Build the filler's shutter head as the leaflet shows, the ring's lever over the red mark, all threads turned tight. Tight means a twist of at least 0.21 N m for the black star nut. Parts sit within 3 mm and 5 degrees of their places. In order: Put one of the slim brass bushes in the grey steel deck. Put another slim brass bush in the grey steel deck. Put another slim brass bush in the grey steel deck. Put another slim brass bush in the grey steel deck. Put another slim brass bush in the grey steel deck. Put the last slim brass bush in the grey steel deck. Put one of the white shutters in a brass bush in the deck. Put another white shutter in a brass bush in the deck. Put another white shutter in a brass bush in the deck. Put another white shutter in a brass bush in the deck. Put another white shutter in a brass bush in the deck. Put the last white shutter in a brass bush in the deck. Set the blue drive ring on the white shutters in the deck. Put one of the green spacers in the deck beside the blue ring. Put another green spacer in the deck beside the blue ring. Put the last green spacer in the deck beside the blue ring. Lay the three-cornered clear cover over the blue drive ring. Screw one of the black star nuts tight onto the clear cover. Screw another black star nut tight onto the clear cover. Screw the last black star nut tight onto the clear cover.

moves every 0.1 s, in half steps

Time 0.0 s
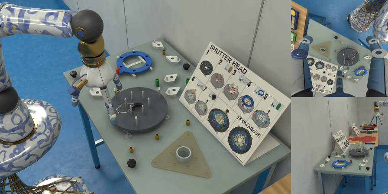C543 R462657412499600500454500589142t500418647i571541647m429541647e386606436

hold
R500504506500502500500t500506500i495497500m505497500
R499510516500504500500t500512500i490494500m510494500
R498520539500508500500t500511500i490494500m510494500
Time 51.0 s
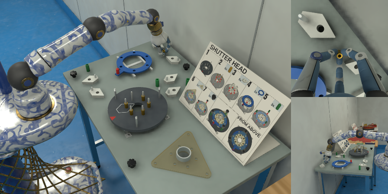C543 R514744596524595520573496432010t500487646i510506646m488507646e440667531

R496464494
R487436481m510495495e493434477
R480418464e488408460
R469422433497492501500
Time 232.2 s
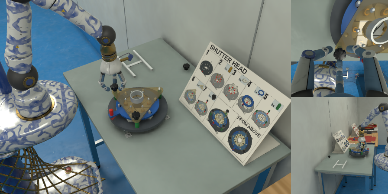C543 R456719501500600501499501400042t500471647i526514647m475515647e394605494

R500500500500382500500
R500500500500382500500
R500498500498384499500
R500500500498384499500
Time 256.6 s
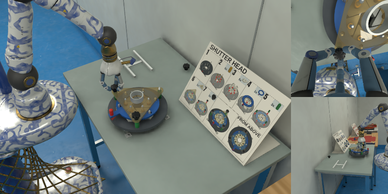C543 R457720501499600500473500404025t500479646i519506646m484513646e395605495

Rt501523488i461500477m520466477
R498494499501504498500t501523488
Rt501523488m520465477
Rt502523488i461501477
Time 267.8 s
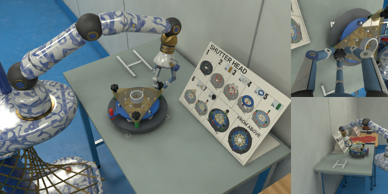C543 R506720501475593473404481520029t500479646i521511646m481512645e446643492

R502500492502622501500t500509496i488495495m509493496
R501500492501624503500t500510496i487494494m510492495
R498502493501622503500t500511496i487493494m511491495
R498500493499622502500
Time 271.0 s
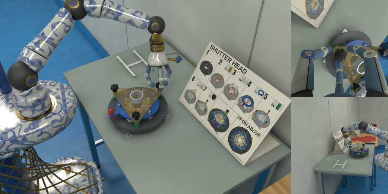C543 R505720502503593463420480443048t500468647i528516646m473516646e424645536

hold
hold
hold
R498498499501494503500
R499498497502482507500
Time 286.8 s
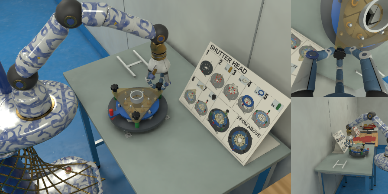C543 R505720501500600500435500576028t500478646i519511647m482511646e432625487

R500498500500620500500t500510496i486492493m511493494
R500500500500622500500t500511496i485491493m512492494
R500500500500622500500t500512495i484491492
R500500500500620500500e495502534
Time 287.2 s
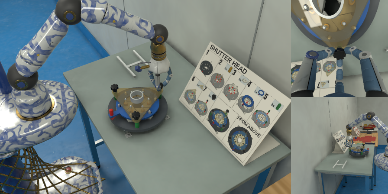C543 R505720501500600500529500596027t500478647i519511647m482511646e431625492

R500500500500620500500
R500498500500620500500
R500500500502622501500
R500500500502622501500
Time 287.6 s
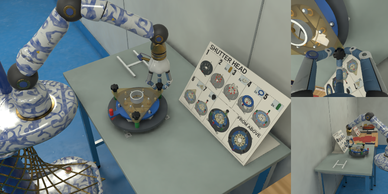C543 R505720501500600500592500538027t500478646i518511647m482511646e430625499

R500500500500622500500
R500500500500622500500
R500500500500620500500
R500500500500620500500
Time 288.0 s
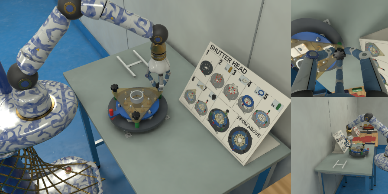C543 R505720501500600500588500453027t500478646i518512647m482511646e430627504

R500500500500622500500e497512535
R500500500500620500500
R499500502500620500500
R500500500500620500500
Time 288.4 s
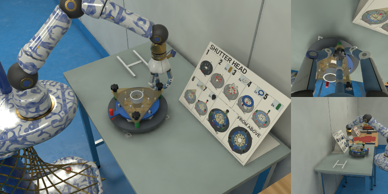C543 R505720501500600500519500402027t500478646i518512647m481511646e429629511

R500500500500622500500
R500500500500622500500
R500500500500622500500
R500500500500622500500e500524534
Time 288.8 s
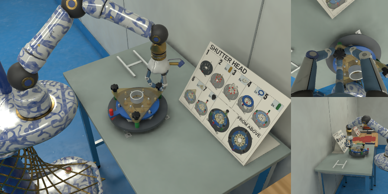C543 R505720501500600500444500417027t500479646i518512647m482511646e429633517

R500500500500620500500
R500500500500620500500
R500500500500612500500t500509497i489493495m510494496
R500500500500566500500t500503499i496497499m503498499
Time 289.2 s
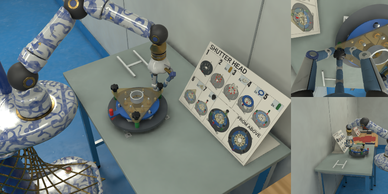C543 R505720501500600500400500500027t500478647i518512647m482511646e429637523

R500500500500508500500t500499500i500501500m499500500
R500500500500450500500t500499500i501501500m499500500
R500502500500408500500t500498500m499501500
R501500498500390500500t500498500i502500500m498502500
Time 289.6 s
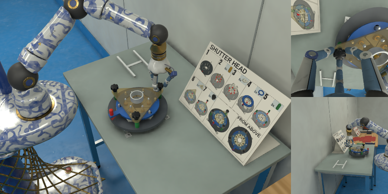C543 R505720501500600500403500475031t500476647i520514648m480511647e429636521

R501498498498386499500t500495499i506502499m495503499e500484479
R500498500498388499500t500494500i508503499m494504500
R499500502500386500500t500495500i506502499m495503500
R500498500500386500500i503501500
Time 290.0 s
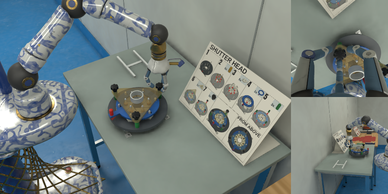C543 R505720501500600500454500411044t500470647i527516647m474515646e429632516

R501498498500388500500
R500500500500388500500
R500500500500388500500
R500498500500386500500
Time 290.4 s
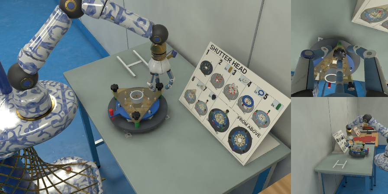C543 R505720501500600500534500406046t500469647i527516647m473516647e429629510

R500498500500388500500
R500498500500388500500
R500500500500388500500
R500500500500386500500e502494480
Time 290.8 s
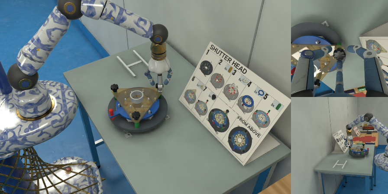C543 R505720501500600500593500462046t500469647i527516647m473516647e430627503

R500500500500388500500
R500500500500388500500
R499500497500388500500
R501498498500386500500
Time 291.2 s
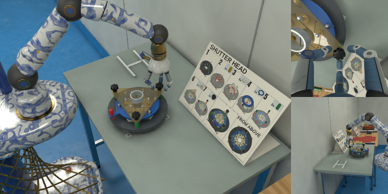C543 R505720501500600500590500543046t500469647i527516647m473516647e431625498

R500498500498388499500
R500500500498388499500
R500500500500386500500t500503500i497498500m502498500
R500498500500386500500t500505500i495497500m504497500
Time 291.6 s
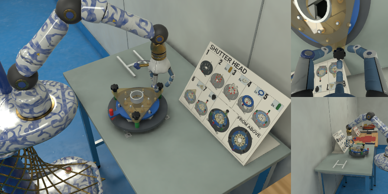C543 R505720501500600500528500596045t500470647i527516647m473516647e431625493

R500498500500388500500t500505500
R500500500500388500500t500505500i495497500m504498500
R500500500500394500500t500505500i495497500m504498500
R501500498500434500500t500505500i495497500m504498500
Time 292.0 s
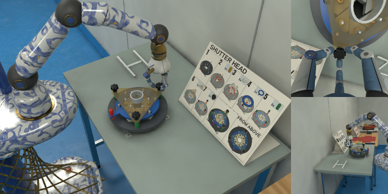C543 R505720501500600500458500591034t500476647i522512647m478513647e432625487

R500500500500476500500t500503500i499500500m504498500
Rt500499500m504497500
R500500500t500504499i495496498m503498499
R500500500500508500500t500509496i489492495m508496496
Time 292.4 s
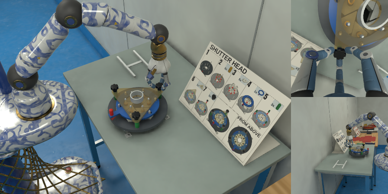C543 R505720501500600500441500581030t500477647i520512647m481511647e432625486

R500500500500548500500t500515494i482489491m515492492
R500500500500590500500t500519490i476485486m521488487e493496527
R500498500500612500500t500520490i475485485m522486487
R500498500500614500500t500522488i472484482m524485484
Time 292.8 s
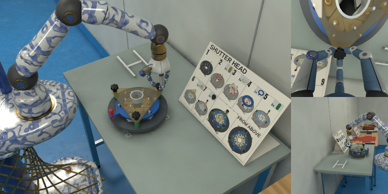C543 R505720501500600500481500598026t500479646i519511647m482511646e432625491

R500498500500616500500t500524487i470482480m527483482
R500498500500616500500t500525486i469481478m528482480
R499498502500616500500
R499498502500616500500
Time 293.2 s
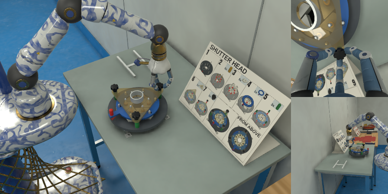C543 R505720501500600500569500572026t500479646i518511646m483511646e431625496

R499498502500616500500
R500498500500616500500
R500498500500616500500
R500498500500616500500
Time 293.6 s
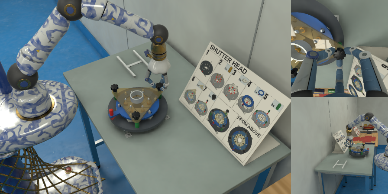C543 R505720501500600500600500495026t500479646i518511646m482510646e430626501

R499498502500616500500e495508534
R499498502500612500500
R502498501500596500500
R502498501500578500500
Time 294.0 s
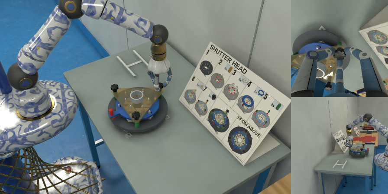C543 R505720501499600500566501425026t500479646i518511646m483511646e430628507

R502498501501568498500
R502498501501566498500
R502498501500566500500m527481480
R502498501500566500500
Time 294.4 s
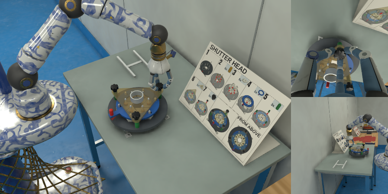C543 R505720501500600500523500403026t500479646i519510646m484512646e430629511

R502498501500566500500i468484478m525479480
R502498501500568500500
R504498501500568500500
R504498499500564500500i466487478m523477481
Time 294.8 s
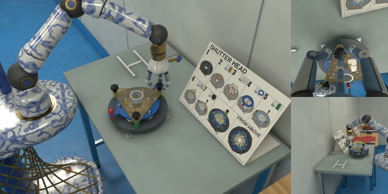C543 R505720501500600500481500402026t500480646i521508646m485513645e429631514

R503498499500542500500i464489478m522475481
Ri465492479m521472481
Rt501524487i464493479m520470481
Rt501524487i463494479m519469480
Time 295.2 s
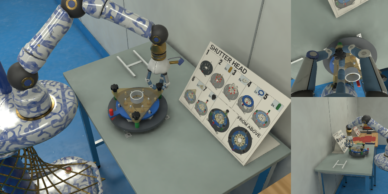C543 R505720501500600500458500409026t500480646i521505646m486516645e429631515

R501498498500506500500
R501498498500528500500t501524487i463496479m519467480
R500498500500546500500e498512518
R500498500500536500500t501524487i463498479m518466479
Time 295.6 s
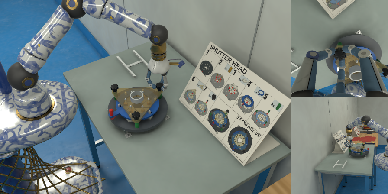C543 R505720501500600501441500419025t500480646i520505646m486516645e429632517

Rt501524487i462499479m518465479
Rt501525486i462500479m517464478
Rt501524487
Rt502524487i462501479m517463478
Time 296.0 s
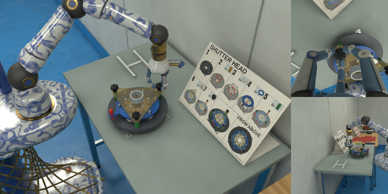C543 R505720501500600501440500420025t500480646i520505646m485516645e429633517

Rt502524487i461502479
Rt502524487
R498496499t502525487i461502479
Rt502525487i461503479
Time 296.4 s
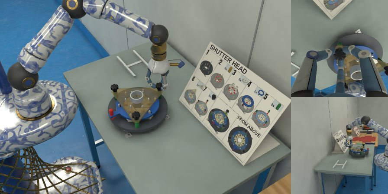C543 R505720501500600501440500420025t500480646i520506646m484514646e429633517

Rt502525487
Rt502524486i461502478
Rt502524486
Rt501513494i478498490m514482490
R498496499498502499500t500500501i500499500m501500500
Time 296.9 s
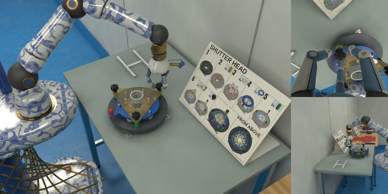C543 R505720501500600500440500420026t500480646i520506646m483514646e429633517

Rt500499500i501501500m499500500
R498496499500502500500t500499500m498500500
Rt500499499i500502499
Rt500498499i501502499m498501499
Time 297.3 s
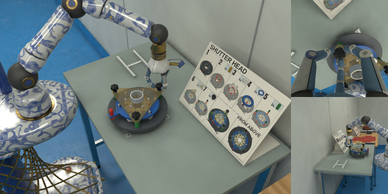C543 R505720501500600500440500420031t500477646i523507646m481515646e429633517

R500500500500500500500t500494499i504506500m495501500
R500500500t500494500i504507500m495500500
Rt500496501i502505501m496499501
R500490500m497499501
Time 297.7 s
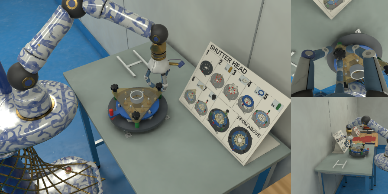C543 R505720501500600500440500420042t500471647i526514646m476515646e429633517

R500478500
R496454499i499501500m499500500
R490424499
R470412496t500495500i504503500m495503500
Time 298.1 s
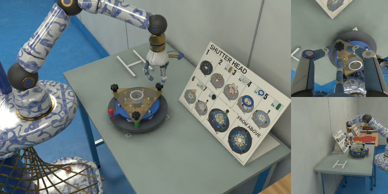C543 R504708501500600500440500420043t500470647i525515647m475515647e426629516

R438422490t500489500i509505500m490505500
R412438486t500485500i513508500m487508500
R394450483t500487500i513507500m488507500
R392460484
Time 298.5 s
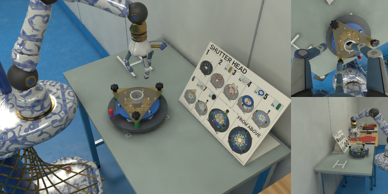C543 R485695498501600501440501420074t500454647i539522647m461523647e409615512

R396464485
R408470485m498501500
R424476488t500499500
R444484490
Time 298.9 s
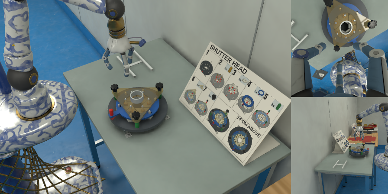C543 R468690495501600501440501420079t500453647i542524647m459524647e390604497

R464490495
R480494498
hold
hold
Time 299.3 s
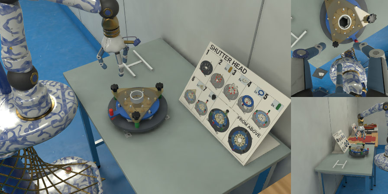C543 R463688495500600500440500420080t500452647i542524647m459524647e385603489

hold
hold
hold
hold
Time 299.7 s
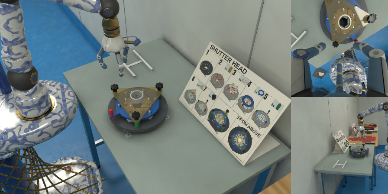C543 R463688495500600500440500420080t500452647i542524647m459524647e385603490

hold
hold
hold
hold
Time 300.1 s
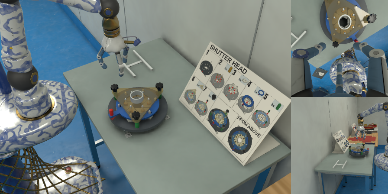C543 R463688495500600500440500420080t500452647i542524647m459524647e385603490

done
